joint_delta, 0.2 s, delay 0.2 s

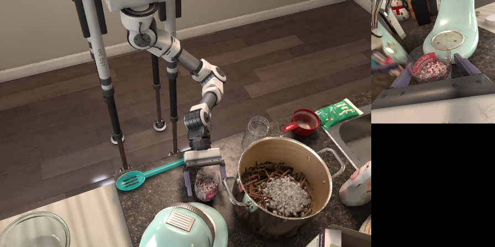R joints -75 49 86 125 157 54 -32, 820 11 49, 91 -21 -37, -22 -98 0, 98. Torso joints 660. Camera 1193 -233 941, -56 25 -79, 38 93 2

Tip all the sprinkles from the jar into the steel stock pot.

R500501499500499501500468
